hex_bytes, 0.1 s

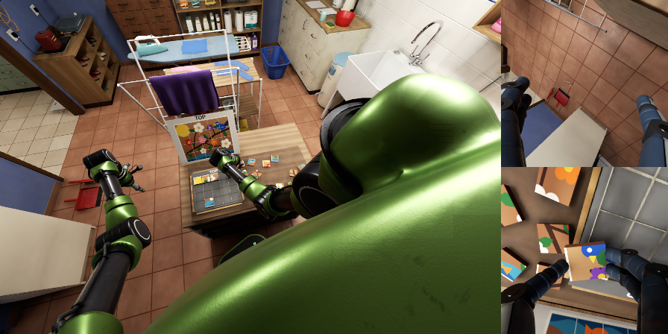R -94 913 466, 1 100 0, -81 0 -59, 43, tips 0 -28 145, 12 32 147, -12 33 147. L -590 774 357, -29 88 38, 53 48 -70, 126, tips 0 75 145, 12 -74 147, -12 -74 147. Base. Head -37 61. Camera 987, 0 88 48, 100 0 0

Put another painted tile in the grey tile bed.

7928618008067F15CAC58800800800800800800800800800800800800800800800000800800800800800800800800800800800800800800
